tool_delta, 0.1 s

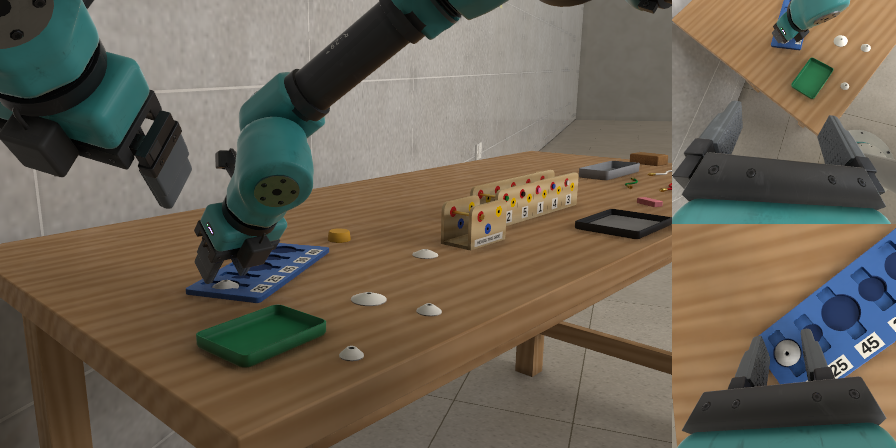R -153 245 818, -44 75 50, 76 1 65, 41. L -172 64 484, 3 64 77, 94 24 -24, 94. Camera 282, 0 23 97, 100 1 0

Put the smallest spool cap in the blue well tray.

R491499466500498499503 L500500500
